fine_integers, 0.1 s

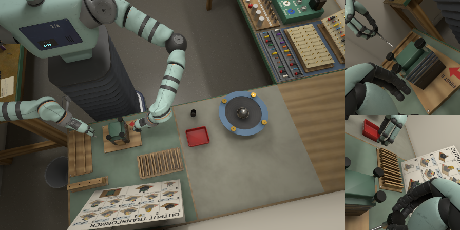R 410 25 203, 0 0 -100, 67 75 0, 17, tips 13 25 104, 20 54 105, 5 55 105. L 432 265 161, 0 0 -100, -1 100 0, 30, tips 13 -18 104, 20 -60 105, 5 -61 105. Base. Camera 780 392 1097, -38 1 -93, 20 98 -7
41022,2490,20297,11182,29308,4,1730,1257,2464,10419,1983,5386,10542,529,5523,10513,43223,26534,16124,134,-31382,59,3018,1299,-1776,10402,2004,-6044,10537,544,-6064,10508,0,0,0

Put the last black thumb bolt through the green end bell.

37994,5273,20561,8977,30060,-21,255,1500,4360,9781,1820,4351,10224,513,4583,10142,43215,26540,16114,136,-31385,53,3045,1316,-1762,10402,2011,-6063,10540,539,-6027,10539,-4,12,0
